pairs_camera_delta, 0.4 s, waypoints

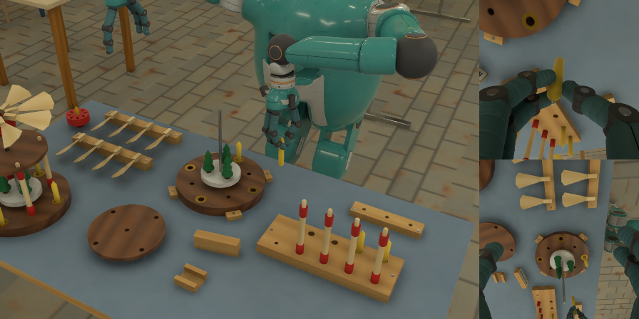R -287 -310 1386, 4 81 58, 49 -52 70, 115, tips 0 -67 146, 12 65 146, -12 65 147. L 109 -45 1368, 4 90 43, 84 -26 48, 3, tips 0 10 145, 12 -11 146, -12 -9 146. Base. Camera 1709, 0 -81 -59

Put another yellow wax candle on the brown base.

R: position x=+0 y=+0 z=+0 grip=+1 thumb thumb_x=+0 thumb_y=-1 thumb_z=+0 index index_x=+0 index_y=+0 index_z=+0 middle middle_x=+0 middle_y=+0 middle_z=+0 | L: position x=-69 y=-76 z=+58 rotation rx=+0.2 ry=+5.5 rz=+4.0 grip=-3 thumb thumb_x=+0 thumb_y=-4 thumb_z=-2 index index_x=+0 index_y=+5 index_z=-2 middle middle_x=+0 middle_y=+2 middle_z=+0 | base forward=+0 left=+0 turn_left=+0.0
